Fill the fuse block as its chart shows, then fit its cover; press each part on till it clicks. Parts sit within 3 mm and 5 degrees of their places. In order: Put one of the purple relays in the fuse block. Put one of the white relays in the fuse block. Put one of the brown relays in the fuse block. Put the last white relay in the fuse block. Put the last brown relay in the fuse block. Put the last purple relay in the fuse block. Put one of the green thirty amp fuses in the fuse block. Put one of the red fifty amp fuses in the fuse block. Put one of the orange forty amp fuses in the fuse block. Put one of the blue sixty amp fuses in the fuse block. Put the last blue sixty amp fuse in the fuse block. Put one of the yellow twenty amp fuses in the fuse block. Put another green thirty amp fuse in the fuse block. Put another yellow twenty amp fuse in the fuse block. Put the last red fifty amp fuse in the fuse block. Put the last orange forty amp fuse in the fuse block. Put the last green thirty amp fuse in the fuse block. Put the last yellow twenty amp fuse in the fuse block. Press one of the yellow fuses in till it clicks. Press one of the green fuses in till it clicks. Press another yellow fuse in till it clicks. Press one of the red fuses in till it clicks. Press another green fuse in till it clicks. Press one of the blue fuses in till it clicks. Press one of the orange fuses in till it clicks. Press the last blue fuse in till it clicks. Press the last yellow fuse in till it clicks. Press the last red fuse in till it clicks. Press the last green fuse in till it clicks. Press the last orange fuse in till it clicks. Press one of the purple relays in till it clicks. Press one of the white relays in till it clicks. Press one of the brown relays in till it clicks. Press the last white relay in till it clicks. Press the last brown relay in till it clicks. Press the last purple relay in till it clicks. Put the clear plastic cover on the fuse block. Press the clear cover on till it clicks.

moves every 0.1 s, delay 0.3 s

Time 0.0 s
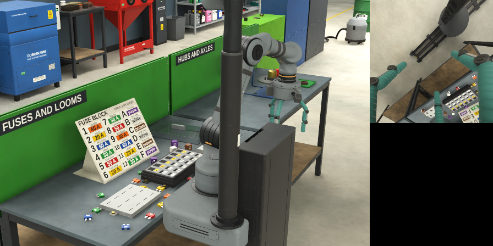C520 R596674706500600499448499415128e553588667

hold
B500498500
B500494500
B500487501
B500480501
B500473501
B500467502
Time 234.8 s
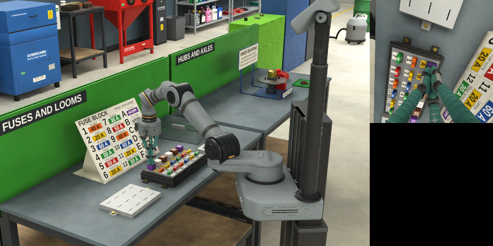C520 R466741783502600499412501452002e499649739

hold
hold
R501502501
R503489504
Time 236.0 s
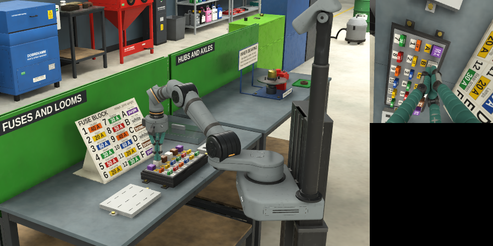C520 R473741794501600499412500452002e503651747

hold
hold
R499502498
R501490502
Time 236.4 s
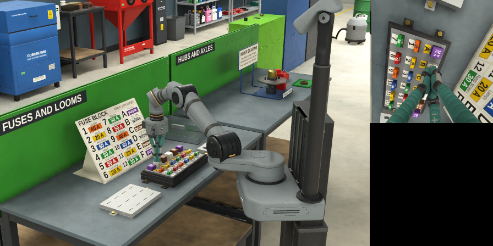C520 R473742794500600501412501452002e502652747

R511485519
R522489534
R518502528
R505512511
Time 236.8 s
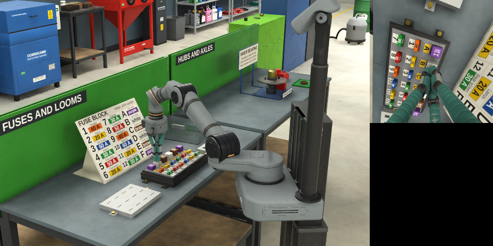C520 R473740795501600500413501452002e503651747

R498516499
R499517498
R499520499
R499520500
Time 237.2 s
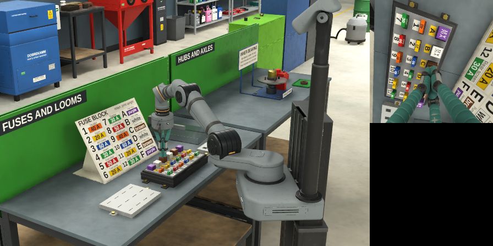C520 R479741805501600499412501452002e506654755

hold
hold
R499502499
R501490502
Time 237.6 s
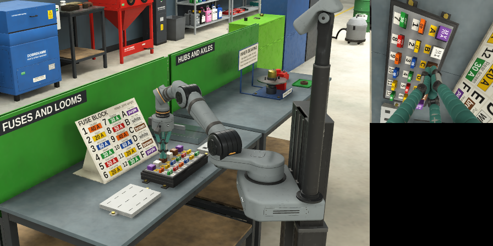C520 R479742804500600500412500452002e506655755

R511486519
R522489534
R518502528
R505512511
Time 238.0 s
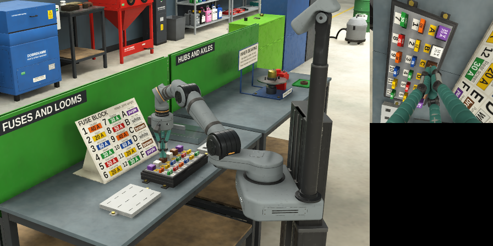C520 R479740806501600500413501452002e506653755

R497516499
R498517498
R499519498
R499520498
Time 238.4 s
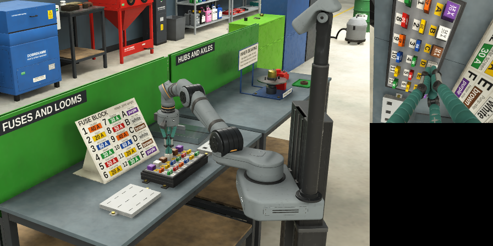C520 R485741815501600500412501452002e511657764

hold
hold
R498502498
R500490501
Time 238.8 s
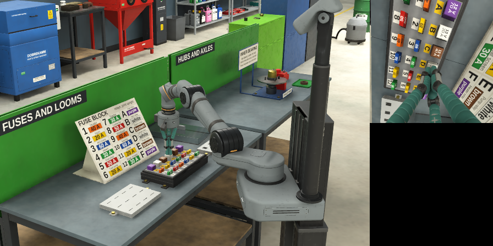C520 R485742815500600501412501452002e510658763

R511486517
R522488533
R519502529
R506513512
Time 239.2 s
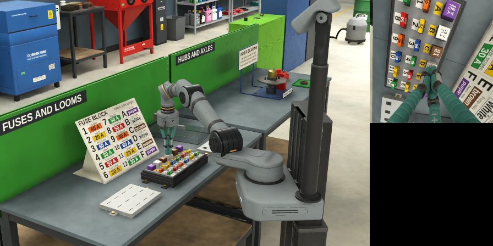C520 R485740816501600500413501452002e511657764

R497516500
R497517498
R497520498
R497519499e497510498
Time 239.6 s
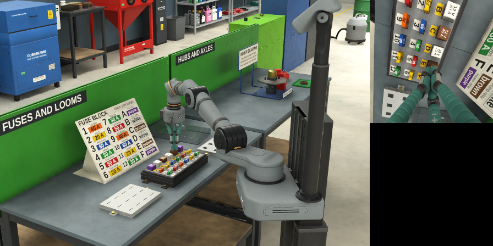C520 R491741825501600500412500452002e516662773

Re497511499
hold
hold
R497502499
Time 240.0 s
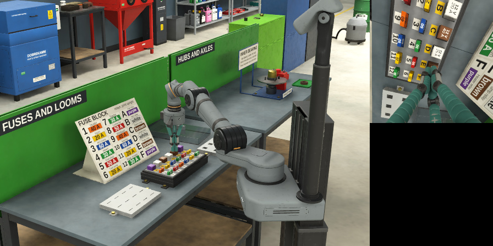C520 R492742825500600501412501452002e515663772

R498490500
R502487505
R508490511
R511497515
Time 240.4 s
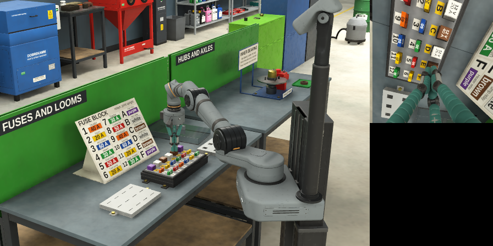C520 R491742825501600500412501452002e515663772

R509500517
R508499517
R509499514e516527520
R507505508e514520514
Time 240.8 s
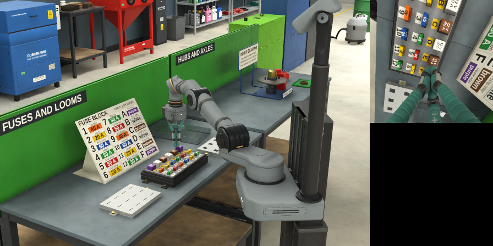C520 R494738830501600500412501452002e518664776

R502512503e505512506
R498515501e494511498
R498517500e489509494
R499518500e492505494
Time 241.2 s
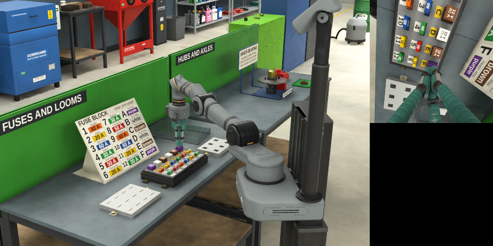C520 R497739835501600499412501452002e524673784

R499519501e497505497
R499516501e499504500
hold
hold
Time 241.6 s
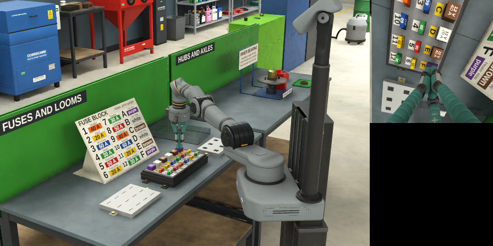C520 R497742835500600501412500452002e522675782

R499502501
R499491500e505498504
R499488500e505498503
hold
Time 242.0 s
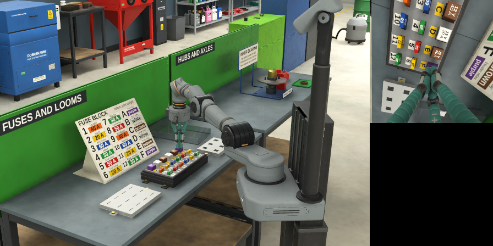C520 R497742835500600501412501452002e522674782

hold
hold
hold
hold
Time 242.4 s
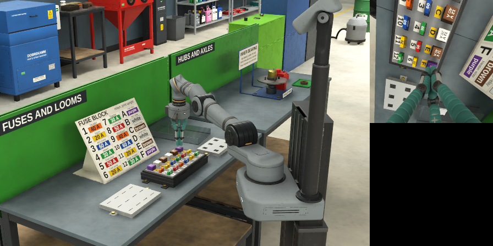C520 R497739835501600500412501452002e523673783

R501499500
hold
hold
hold
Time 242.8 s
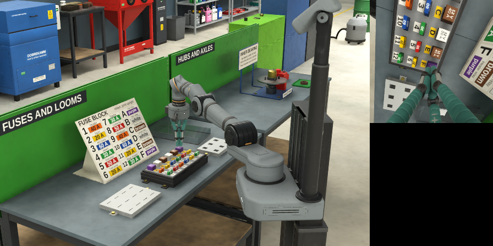C520 R497739835501600500412501452002e523673783

hold
R500500500
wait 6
R502495497e493492490
R504489493e491482485
R505483488e494478483
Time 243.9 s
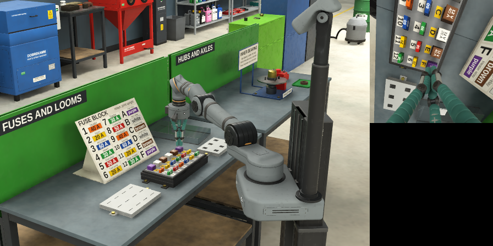C520 R497739835501600500412501452002e523673783

R507481489e497480485
R506488493e499488491
R502496497e499498499
hold
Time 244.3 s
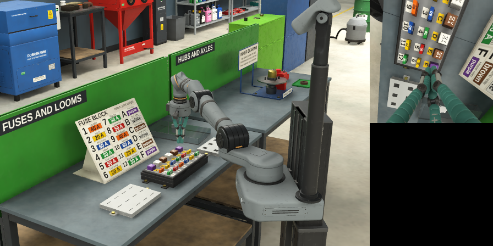C520 R499734832500600500412500452002e521667779

hold
hold
R500500500 B496495500
B491486500
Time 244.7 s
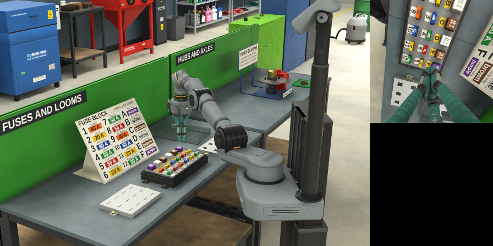C520 R500732831501600499412501452002e521664776

B484475500
B478467500
B473459500
B469452500
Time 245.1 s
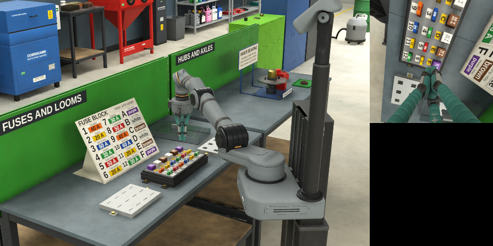C520 R502731834501600500412501452002e522664779

B466448500
B464446500
B464445500
B465446500
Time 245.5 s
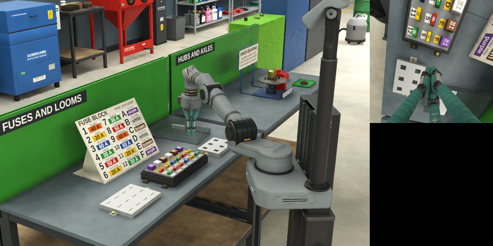C520 R513731853501600500412501452002e533664796

B467449500
B471455500
B475462500
B480470500
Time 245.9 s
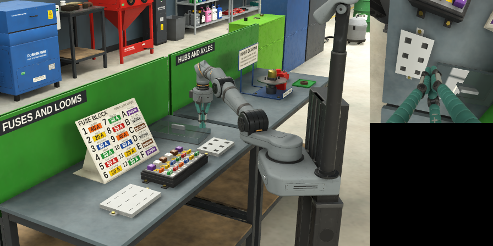C520 R528732878501600500412500452002e547664821

B486480500
B493489500
hold
hold
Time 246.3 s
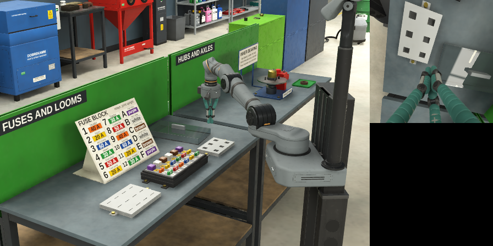C520 R538732894501600499412500452002e558664838

hold
hold
hold
hold
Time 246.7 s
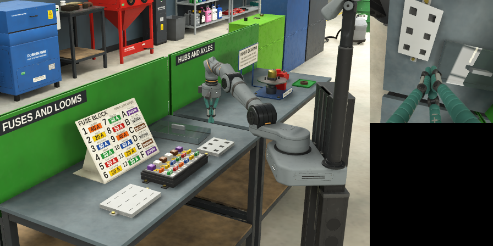C520 R538732895501600500412501452002e559664841

hold
R494498503506496499540
R488496506513491498540
R485495505519485494540e478486455
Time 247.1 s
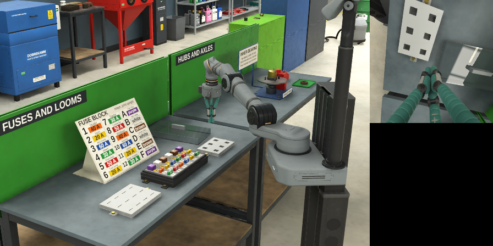C520 R539732895501600500412500452002e559664841

R487497504524481491540e479481443
R488498505527478487540
R488498506528476483540
R486497506526475478537
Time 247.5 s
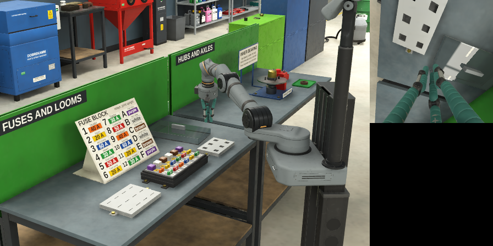C520 R534731898504598520422516440020e554662831

R486498506524474475500
R485498507521472471500
R483497507518470468500
R481496508514469465500
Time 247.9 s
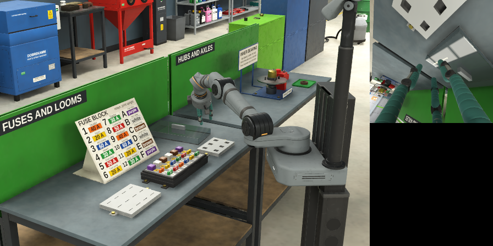C520 R529730900513580559456558431056e546662807

R480497508510467463500
R480498509506465464500
R481499509501463467500
R481499509497461471500
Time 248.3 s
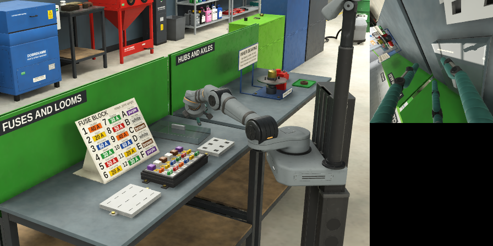C520 R522728904513556581521579442070e542671796

R483500509495461475500
R485500508495463481500
R487501507494467487500
R489501506494468491500
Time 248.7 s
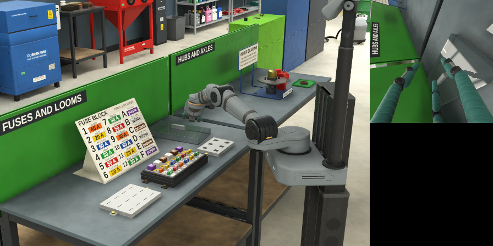C520 R513728908492554583579554472070e544667797

R489500506495465494500
R490501506495463497500e531481554
R490503505495462500500e533500555
R491506504495463502500
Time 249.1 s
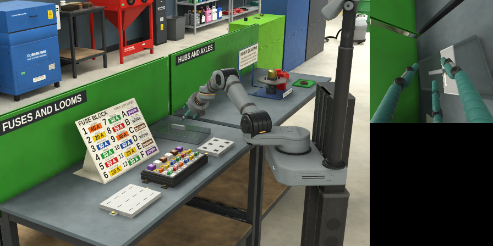C520 R507729910465564568593535514070e550652811

R492509504497471503500
R494511504499481504500
R495506501500490504500
hold
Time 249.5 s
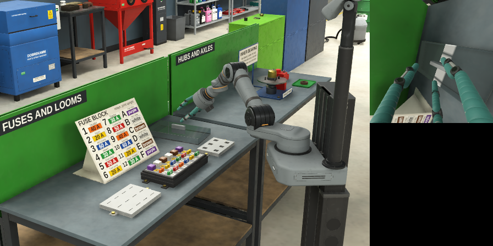C520 R502731912438569537574535558070e562650833

hold
R500500501
R498502502500501500470
R490507505500502500500
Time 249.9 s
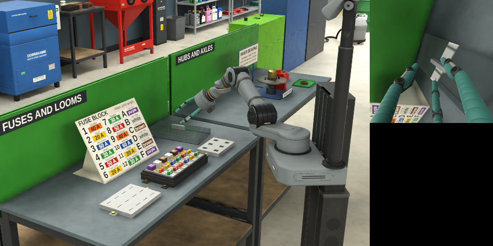C520 R501733913431567528564538567070e567657841

R483514508500503499500
R484521508500503499500
R490524507500503499500
R495520504
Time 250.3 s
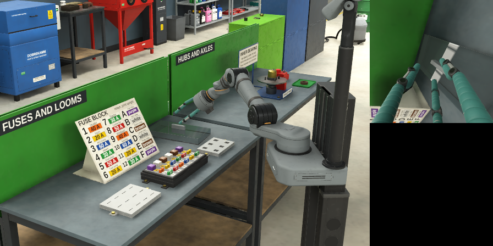C520 R498735914432567530565538565059e565659842

R499513501
R500506500
hold
R500500500
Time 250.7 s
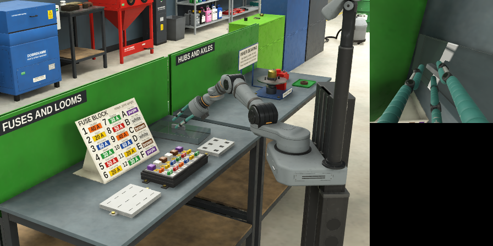C520 R494744917433568532568537563040e562667844

R501500500500500500460
hold
R500500500
hold
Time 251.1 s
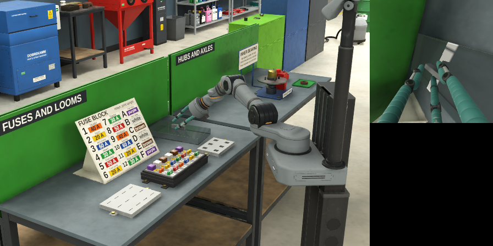C520 R494745917433567532568537563040e562668844

hold
hold
hold
hold
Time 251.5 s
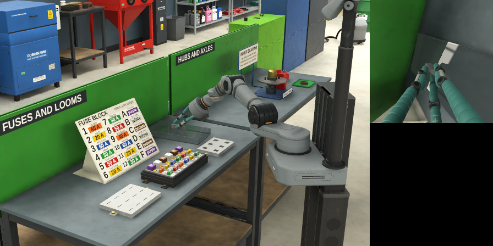C520 R494745916433567532568538563020e562668844

hold
hold
R500486500
R501470499
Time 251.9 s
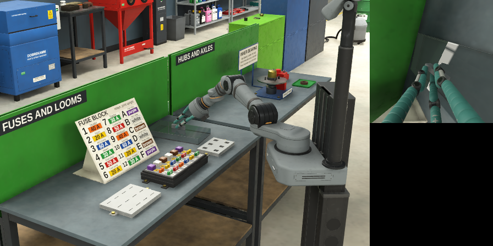C520 R494745916433567532568538563019e562668844

R504452496500498499500
R510444490500494498500
R523450477500489496500
R536465464500483495500
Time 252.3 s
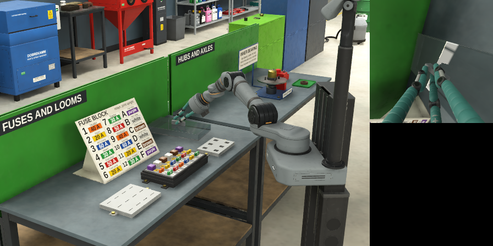C520 R494737916434568532568537563019e562664843

R543480456500479495500
R545491451499477494500
R538498445499476495500
R528500438499475496500
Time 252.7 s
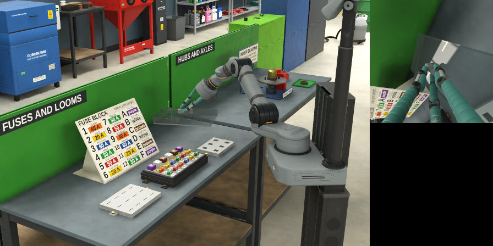C520 R506718905433572520557533575019e569646838

R514500433498475496500
R502500431498475497500
R490500431498475499500
R483500432497476500500
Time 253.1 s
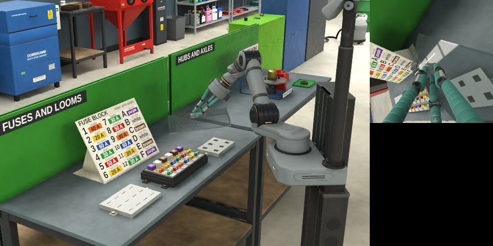C520 R520717881436576496531530590019e578636833

R477500434497475501500
R473500437497475502500
R471500437497476503500
R471500438496477504500
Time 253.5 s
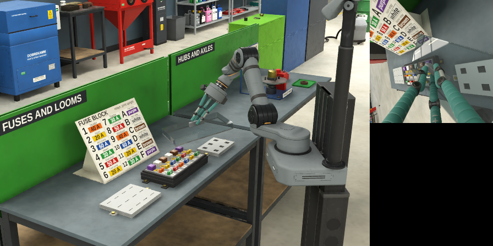C520 R516717852443577472498533594019e573630825

R472501438496478505500
R473505440496479505500
R474514444496484505500
R477523453497489503500
